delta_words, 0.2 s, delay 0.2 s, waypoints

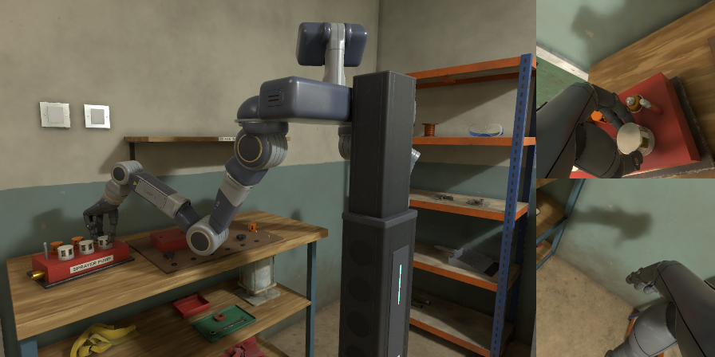R 532 285 1444, 0 100 0, -67 0 74, 96, tips 15 -12 123, 21 106 124, 4 106 125, -13 107 122, -28 104 102. L -511 311 943, -2 100 -9, 92 -1 -40, 31, tips 14 -23 124, 23 -68 125, 6 -69 125, -10 -43 56, -22 -42 51. Base. Camera 398, 0 13 99, 100 0 0

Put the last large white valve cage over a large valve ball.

R left 1 up 1 tipaway 0 L up 1 tipaway 0 open 1t499501500i500499500m500498500r500501501l501501500 B500500500
